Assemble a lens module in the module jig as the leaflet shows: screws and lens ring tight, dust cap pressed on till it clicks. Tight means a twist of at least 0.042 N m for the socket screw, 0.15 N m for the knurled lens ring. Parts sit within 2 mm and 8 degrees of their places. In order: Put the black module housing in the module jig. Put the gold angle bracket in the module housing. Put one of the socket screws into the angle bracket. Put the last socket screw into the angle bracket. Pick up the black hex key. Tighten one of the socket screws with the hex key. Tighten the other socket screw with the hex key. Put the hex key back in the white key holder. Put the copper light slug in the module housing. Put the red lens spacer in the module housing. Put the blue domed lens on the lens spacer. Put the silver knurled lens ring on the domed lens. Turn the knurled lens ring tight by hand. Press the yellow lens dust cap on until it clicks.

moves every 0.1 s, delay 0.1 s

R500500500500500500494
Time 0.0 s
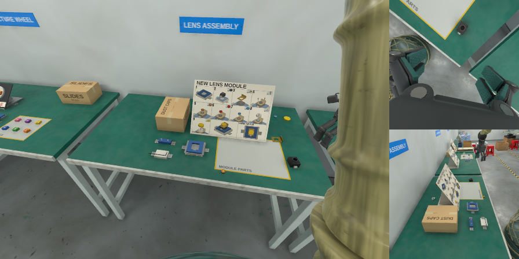C541 R623605358500600500597500525112e542468316

R499506504500502500500
R498517511500504500485
R498530520500506500500
R497541527500509500487e510525536
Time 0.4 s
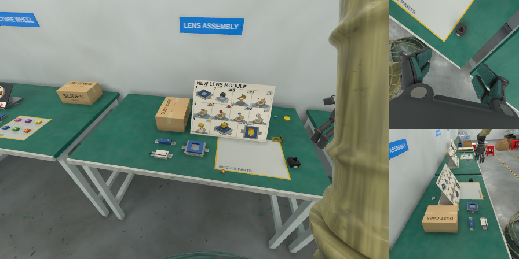C541 R623612363500600500598500520095e545472322

R497548531500510500500e509531541
R496550532501511500491e511534541
R496550529501510500500e513533538
R497549524501508500500e514532533
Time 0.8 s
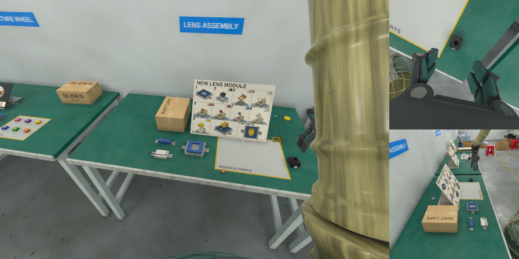C541 R621634376500600499600500504076e549486340

R498542516501506500500
R499531507
R499516501
R499505499
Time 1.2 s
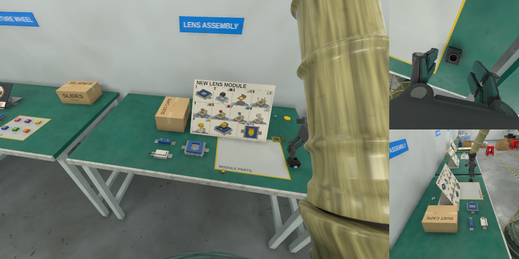C541 R621648381500600500600500499076e554495348

hold
hold
hold
hold
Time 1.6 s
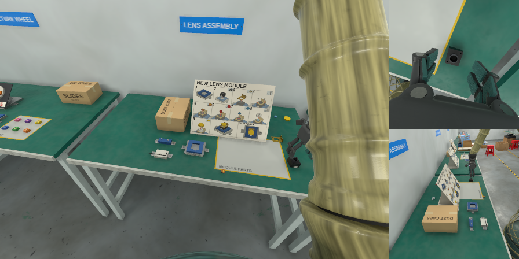C541 R621648381500600500600500499076e555495348

hold
hold
hold
R499509500500500500497
R499518501500499500493
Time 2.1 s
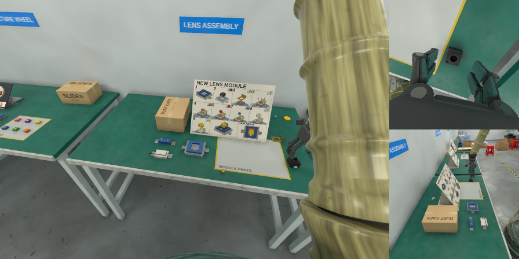C541 R621649381500600500600500499076e556495349

R499521501
R499518501e506510509
R499513500500500499497
R498510500500500499494
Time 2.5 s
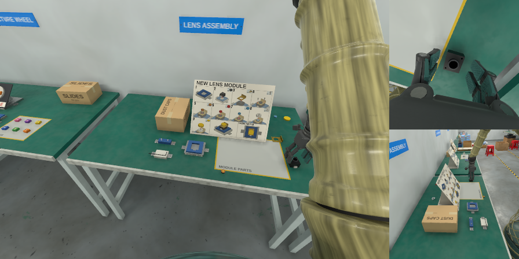C541 R620658381500600500600500500066e559500352

R499508500
R500506500500500500497
R500504500
hold
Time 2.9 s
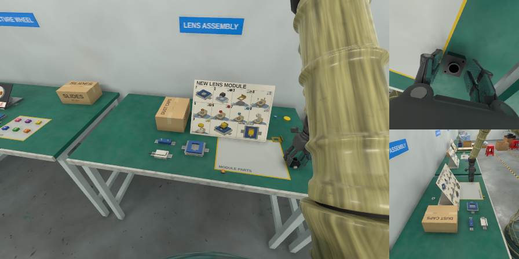C541 R620661381500600499600500500060e560502353

hold
R500499500501500500460
R500500500501500500460
R499500499500500500460
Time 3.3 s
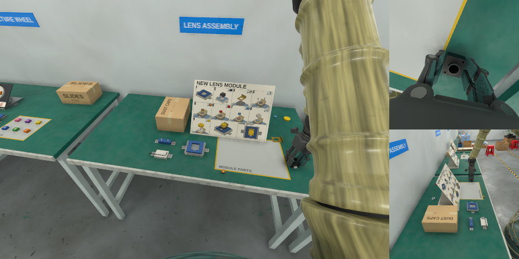C541 R620661381500600500600500500040e561502353

R499500499500500500490
R499500500500500500490
R500500500500500500490
hold
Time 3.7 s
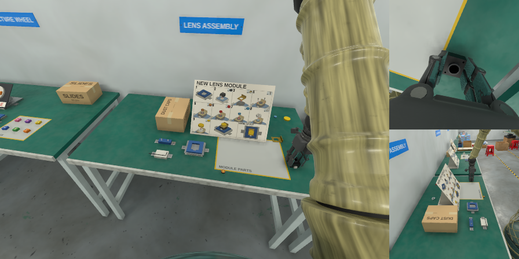C541 R620661381500600500600500500040e561502353

hold
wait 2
R500488500
R498474500
R490460501e469481485
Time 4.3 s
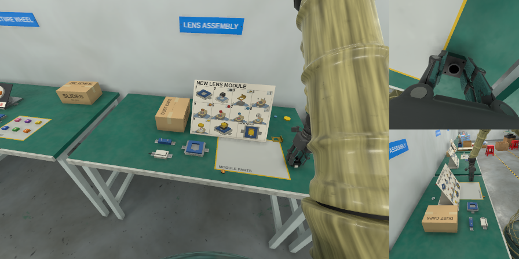C541 R620657381500600500600500500040e560500352

R479456503500501500500e457480483
R462468506500502499500e450486485
R448485510500502499500e448494489
R442496511500502499500e447501491
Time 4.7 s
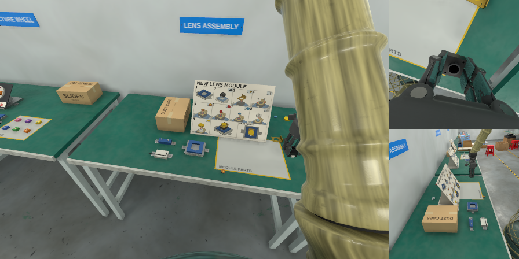C541 R605642384501600501600499497040e538492344

R440499512500502500500e449503491
R440500511500502500500e450504489
R441500511501502500500e450505487
R440500511501503500500e457503484
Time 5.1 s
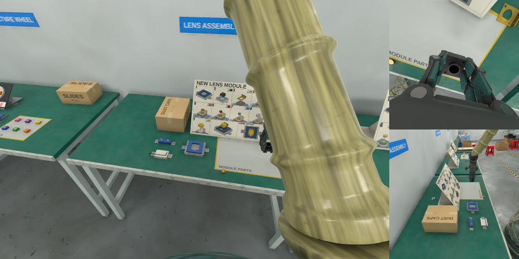C541 R582642389503600501600498494040e520493341

R440500511500503500500e478493482
R441499511500502500500e488488482
R442499511501502500500e494488485
R441499511501502500500e499488487
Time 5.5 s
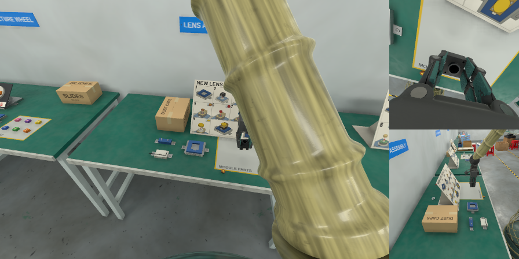C541 R553642394504600502599496490040e505491332

R440499511501502500500e501490490
R441499512501502500500e500493492
R441500512501503500500e500496495
R441500511e498499497
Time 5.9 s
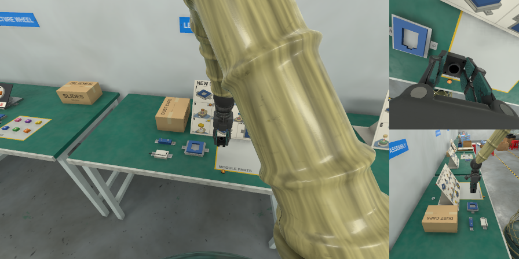C541 R527642399506600503599495486040e504488328

R442502511501502500500e493503499
R449510510501502500500e495509507
R459520508501502500500e495514513
R477524505e497516514
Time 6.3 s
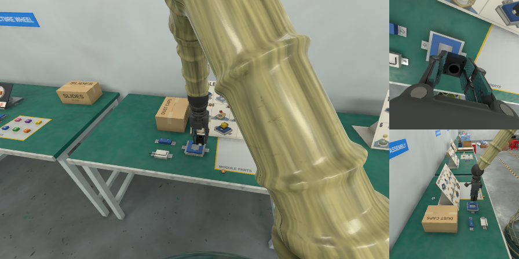C541 R507645403507600504598494484040e501490328

R493521501e499513512
R500512499e502507508
Re501502503
hold
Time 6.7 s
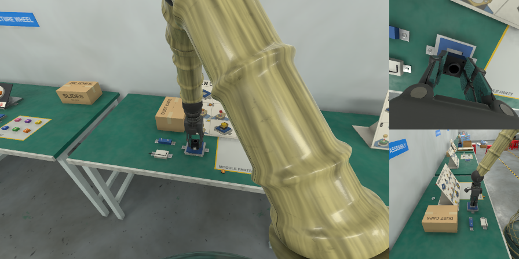C541 R503652404506600504598495483040e499496333

hold
hold
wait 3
R500501503
R500502506
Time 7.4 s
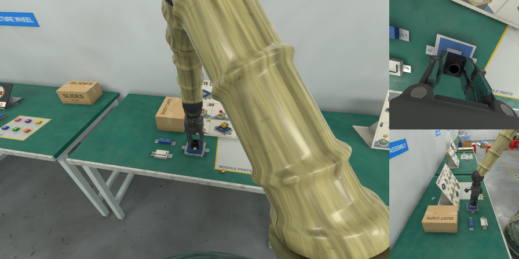C541 R503652404506600504598495483040e500496333

R499503505
R499503501
R500503499
R500503499
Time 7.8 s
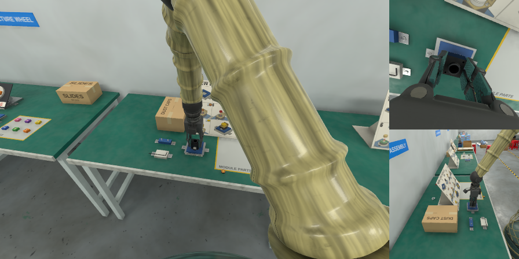C541 R503654406506600504598495483040e499497334

R499503499
R498502499
R498501499499500502500
R499502499498500503500
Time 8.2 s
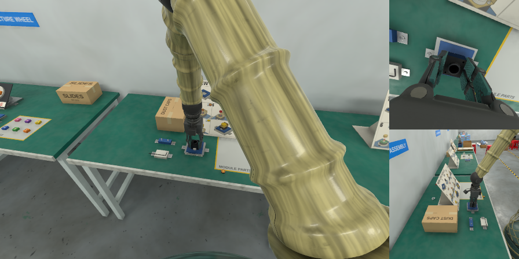C541 R502655405506600504598495483040e500498335

R501503500497500504500
R502504500497500504500
R501503500498500503500
R500502500
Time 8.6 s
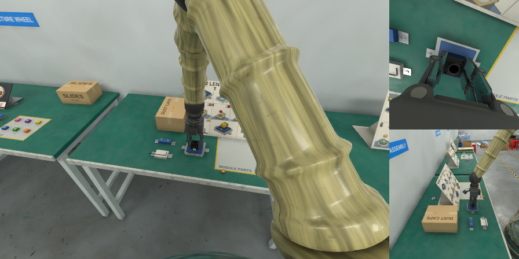C541 R503656406501600500599500483040e507498339

hold
R500500499
hold
hold
